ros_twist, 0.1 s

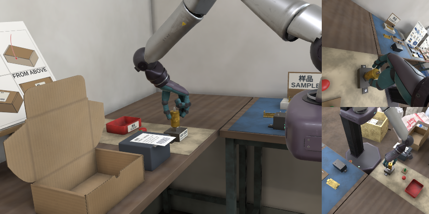R 555 -286 87, 1 0 -100, -58 -81 0, 36, tips 15 21 124, 23 72 125, 6 72 126, -10 40 66, -21 40 60. Base. Camera 93 828 431, 41 -88 -25, -91 -41 -6

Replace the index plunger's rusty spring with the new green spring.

twist: {linear: {x: -0.002, y: 0.004, z: -0.001}, angular: {x: -0.04, y: -0.01, z: -1.31}}
gripper: {position: 0.031}
thumb: {thumb_x: 0.000, thumb_y: 0.000, thumb_z: 0.000}
index: {index_x: 0.000, index_y: 0.000, index_z: 0.000}
middle: {middle_x: 0.000, middle_y: 0.000, middle_z: 0.000}
ring: {ring_x: 0.000, ring_y: 0.000, ring_z: 0.000}
little: {little_x: 0.000, little_y: 0.000, little_z: 0.000}
cmd_vel: {linear: {x: 0.000, y: 0.000}, angular: {z: 0.00}}
